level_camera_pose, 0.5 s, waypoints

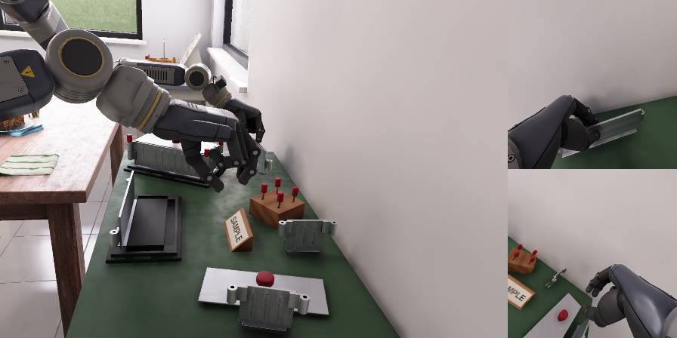R -16 223 502, 37 92 10, 89 -39 23, 21, tips 15 29 125, 23 65 126, 6 64 125, -10 40 66, -22 39 59. L 27 347 1036, 27 92 -29, -90 15 -40, 0, tips 15 -39 124, 24 -53 126, 6 -54 125, -10 -41 61, -21 -39 55. Base. Camera 426, 3 38 92, 100 -8 0
R496556376537592510589461523021t500500500i500500500m500500500r500500500l500500500 L507587509527592471410515460000t500500500i500500500m500500500r500500500l500500500 B500500500

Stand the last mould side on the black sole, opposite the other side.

R496556375538592510589461523021t500499500l501500500 L507578509528592471410515460000t502485494i498509496m499506497r500500496l500500498
